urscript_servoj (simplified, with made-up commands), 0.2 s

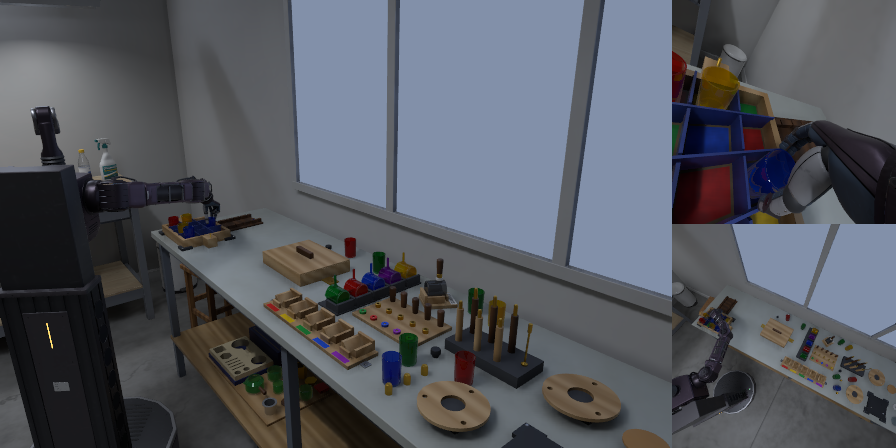R joints 78 42 -87 55 66 -47 33, 669 -326 76, 0 0 -100, 98 -19 0, 59, tips 13 4 104, 20 75 105, 5 75 105, -8 34 55, -18 33 48. Torso joints 640. Base. Camera -1484 -810 732, 95 -4 -31, -5 -100 -2
servoj([1.3563, 0.7368, -1.5171, 0.9592, 1.1555, -0.8284, 0.5700])
rq_move(70)
set_thumb([0.013, 0.004, 0.104])
set_index([0.020, 0.075, 0.105])
set_middle([0.005, 0.075, 0.105])
set_ring([-0.008, 0.034, 0.055])
set_little([-0.018, 0.033, 0.048])
set_torso([0.640])
set_base([0.000, 0.000, 0.0000])

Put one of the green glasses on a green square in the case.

servoj([1.3965, 0.7831, -1.5051, 1.0199, 1.1524, -0.8887, 0.5889])
set_thumb([0.013, 0.003, 0.104])
set_index([0.020, 0.076, 0.105])
set_ring([-0.008, 0.034, 0.056])
